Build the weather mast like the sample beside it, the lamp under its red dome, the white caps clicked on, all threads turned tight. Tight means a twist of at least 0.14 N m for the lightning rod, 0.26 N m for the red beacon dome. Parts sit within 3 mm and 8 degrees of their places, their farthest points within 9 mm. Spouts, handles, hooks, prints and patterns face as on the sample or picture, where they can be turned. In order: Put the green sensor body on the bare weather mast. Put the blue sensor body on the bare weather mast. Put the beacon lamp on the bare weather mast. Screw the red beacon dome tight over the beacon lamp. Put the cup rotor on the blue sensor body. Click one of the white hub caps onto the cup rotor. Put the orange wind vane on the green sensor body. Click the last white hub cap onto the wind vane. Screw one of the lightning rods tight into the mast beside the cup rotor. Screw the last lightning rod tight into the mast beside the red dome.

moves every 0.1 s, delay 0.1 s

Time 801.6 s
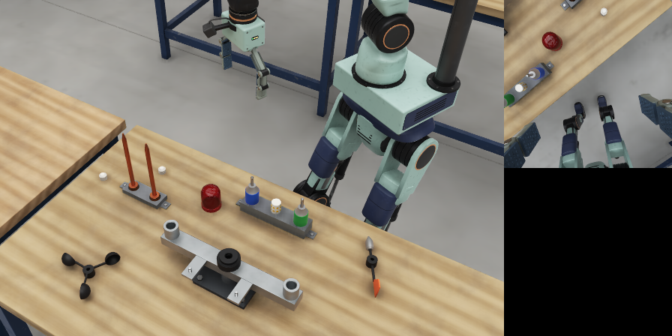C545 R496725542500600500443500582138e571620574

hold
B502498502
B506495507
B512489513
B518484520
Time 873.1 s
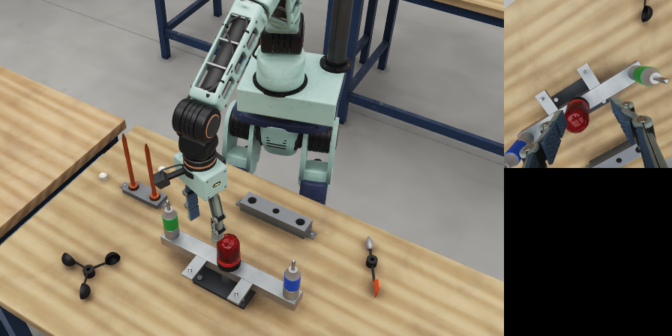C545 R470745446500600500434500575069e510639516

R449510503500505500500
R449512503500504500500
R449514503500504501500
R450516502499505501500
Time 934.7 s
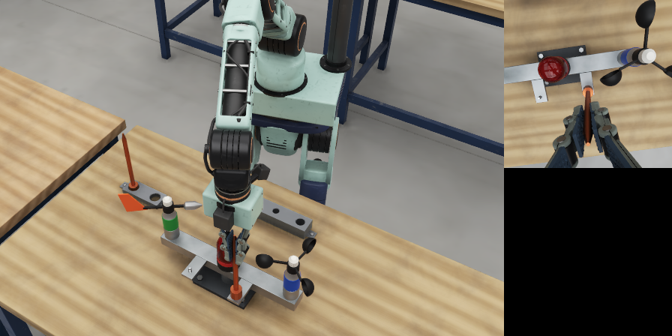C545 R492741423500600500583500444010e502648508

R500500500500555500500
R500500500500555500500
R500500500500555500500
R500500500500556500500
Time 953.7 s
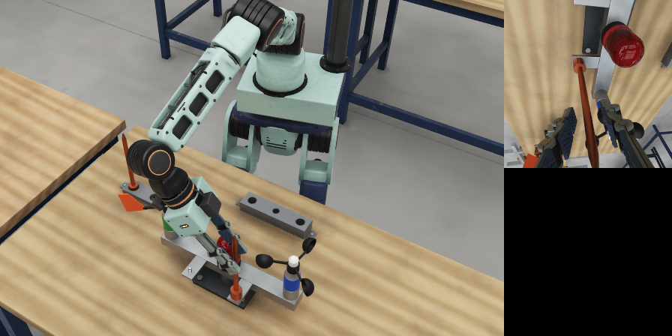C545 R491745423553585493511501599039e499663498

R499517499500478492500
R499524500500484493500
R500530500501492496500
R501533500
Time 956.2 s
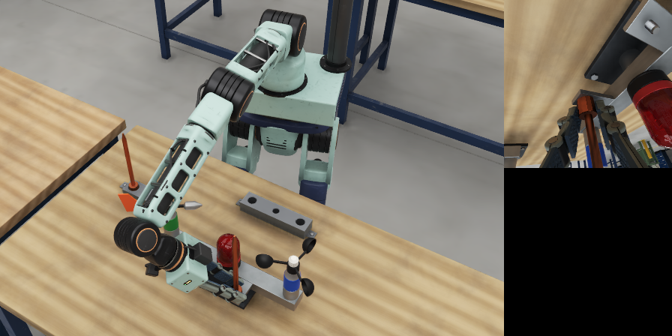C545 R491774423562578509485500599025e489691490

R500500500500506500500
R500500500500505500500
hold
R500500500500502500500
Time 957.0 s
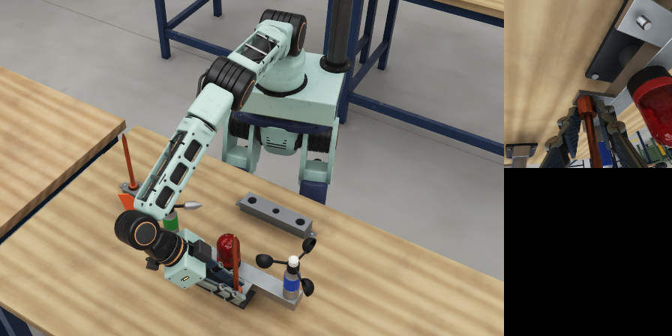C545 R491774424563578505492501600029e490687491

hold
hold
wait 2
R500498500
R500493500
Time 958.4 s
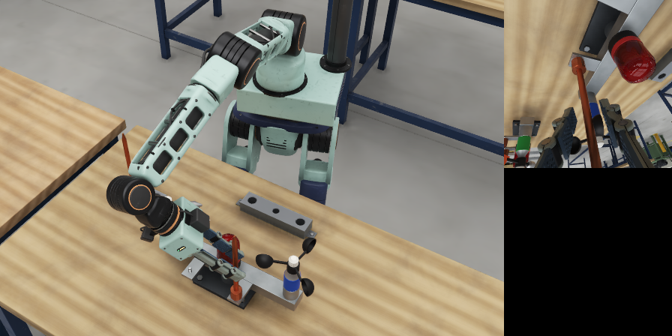C545 R491746424561579504493500600039e494671495

R502477501499500515500
R502480501499500517500
R501481500499500518500
R501481501500500517500
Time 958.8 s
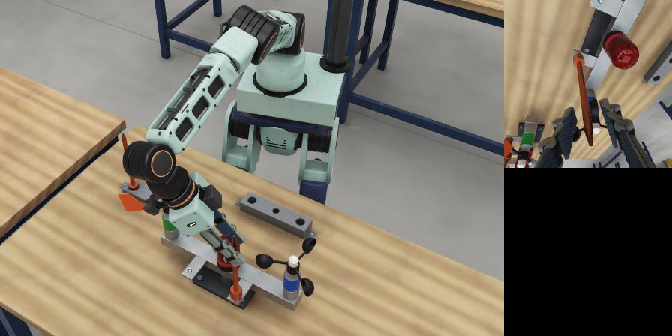C545 R492735424542591502493501600039e506658499

R501480501499500517500
R500481500499500517500
R500481500499500517500
R501483500499500516500
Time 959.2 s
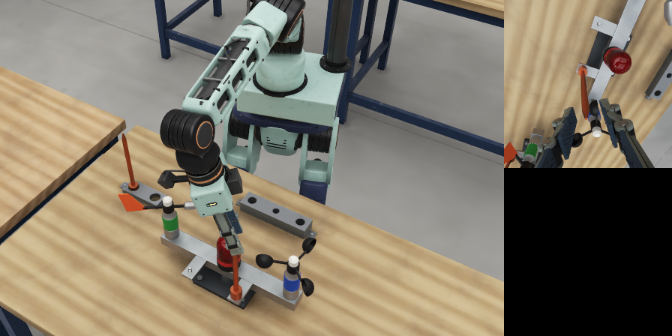C545 R492727424518598501493500600039e518650504

R501486501499500513500
R500490500500500508500
R500495499500500505500
hold
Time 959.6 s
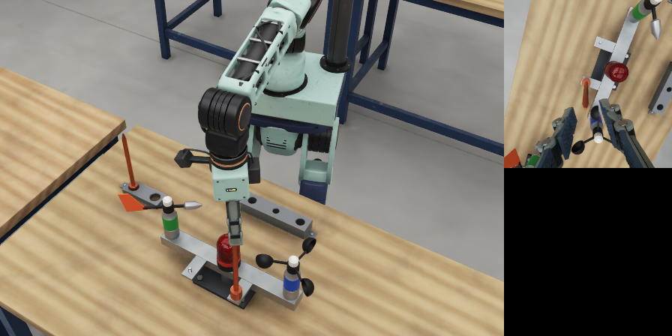C545 R492721424501600500493500600039e524647506

hold
hold
R499497501500498500491
R498492503500495500500
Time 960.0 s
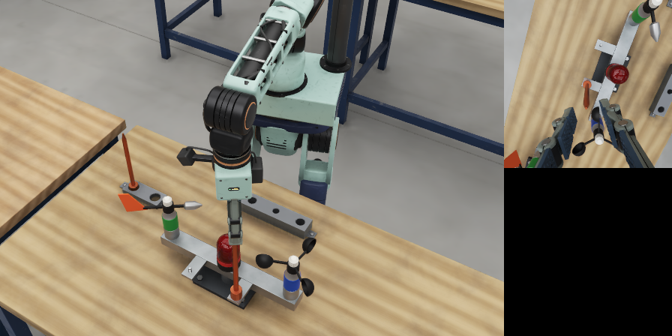C545 R492721424500600500493500600039e524647507

R492486512500490500500
R484483522500484500500
R474483535500478500500e494476525
R467488544500473500500e492474530
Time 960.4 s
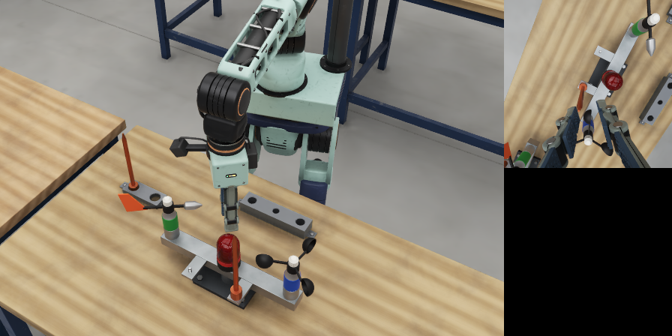C545 R487715430500600499474501597030e522640514

R464493548500471500500
R463497549501471500500
R463500549501470500500
R464502548500470500500
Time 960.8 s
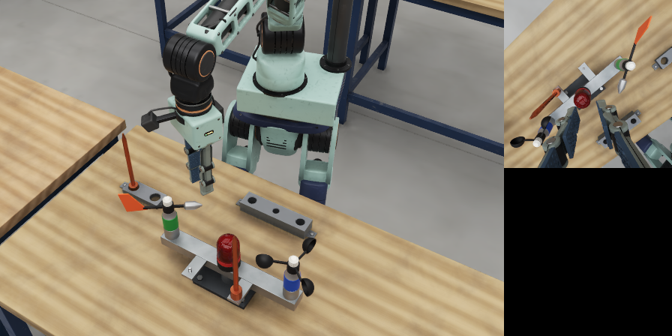C545 R471712452500600499436500577030e516630529

R464503548500471500500
R463505549501471501500
R464507547501471501500
R465508547501471501500
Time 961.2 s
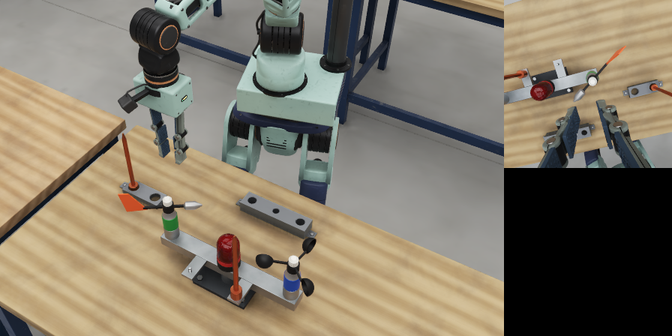C545 R455714474500600499409500541030e511625541

R464509548500470501500
R464511547500470500500
R464513546501471500500
R465516545501471501500
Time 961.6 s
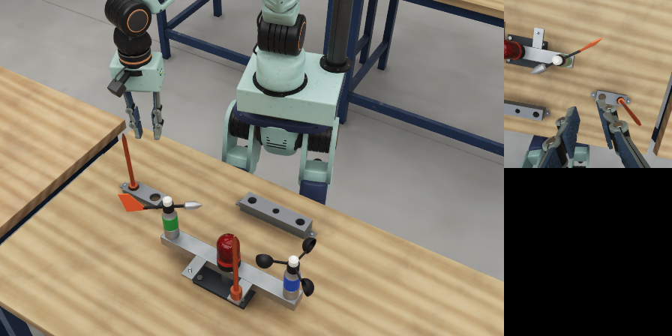C545 R439718495500600499400500498030e506623547

R465520546500470501500
R467523542500471501500
R475526532500475501500
R484527521501480501500
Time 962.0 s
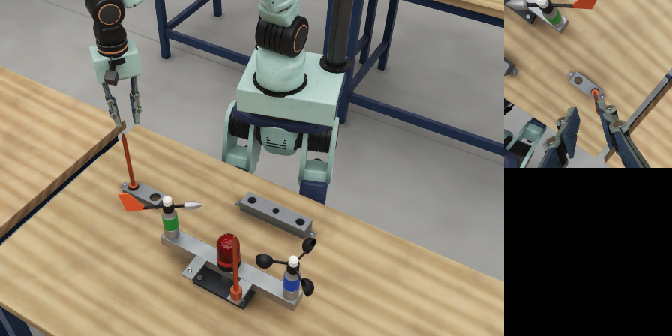C545 R424728514500600499410500456030e499624548

R491522511501488501500
R497515503
R501507500
hold
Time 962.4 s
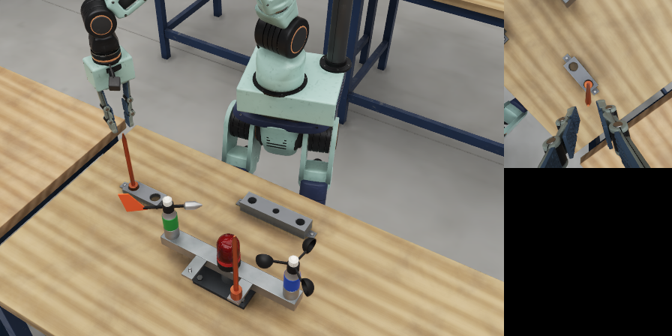C545 R421736519500600500418500443030e496626546

R500500500
hold
R500501500500500500494
R500505499
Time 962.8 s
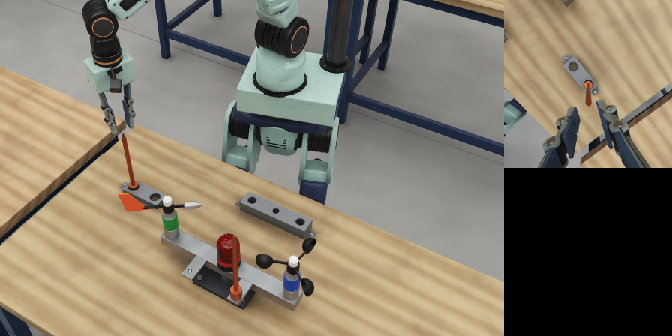C545 R421736519499600500418500443027e496626546

R500512499
R500524499
R499533500
R499537500
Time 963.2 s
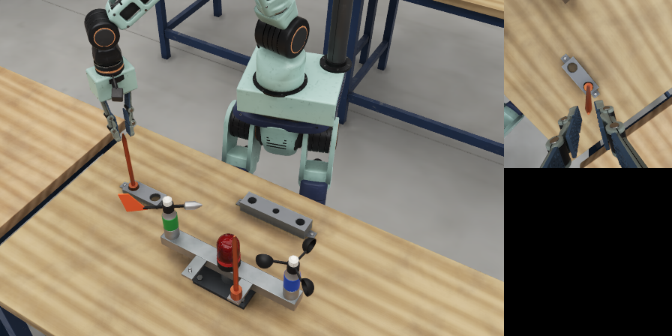C545 R421746518500600500418500443024e492628543

R500536500
R500526500e491508488
R500515500
R501507500
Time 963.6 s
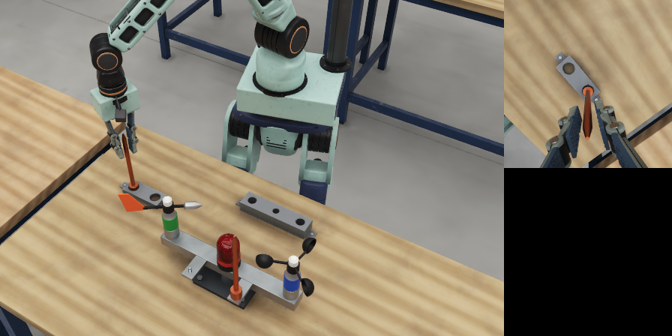C545 R421758518500600500418500443024e487632538

R500502500
hold
hold
R500500500500500500476
hold
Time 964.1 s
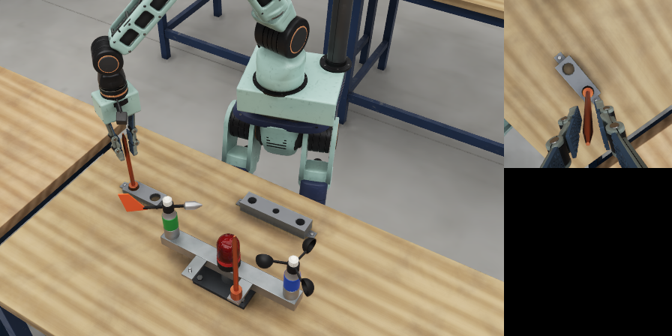C545 R421759518499600500418500443024e487632538

hold
hold
hold
hold
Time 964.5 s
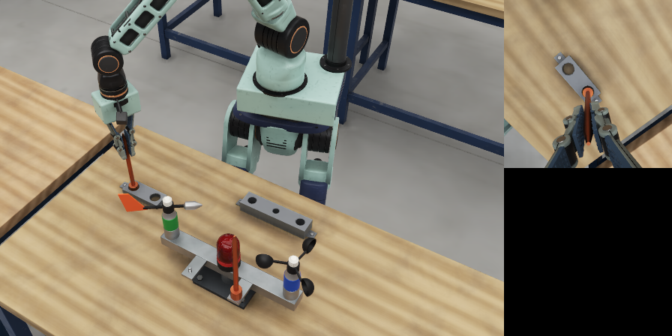C545 R421759518499600500418499443011e487632538

R500499500
R500492500
R500482499500499500500
R502467495500493500500
